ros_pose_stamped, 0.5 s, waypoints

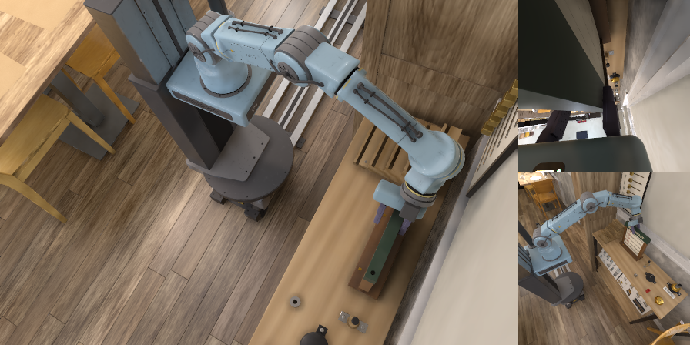R 714 -279 1089, -1 -55 -83, 100 0 -1, 44. Base. Camera 681 -572 2021, -30 27 -91, 87 47 -15
pose: {position: {x: 0.7135, y: -0.2793, z: 1.0890}, orientation: {x: 0.677, y: 0.677, z: -0.207, w: 0.201}}
gripper: {position: 0.0444}
base: {forward: 0.0000, left: 0.0000, turn_left: 0.000}

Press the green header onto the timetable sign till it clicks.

pose: {position: {x: 0.7072, y: -0.2797, z: 1.1397}, orientation: {x: 0.677, y: 0.677, z: -0.207, w: 0.200}}
gripper: {position: 0.0474}
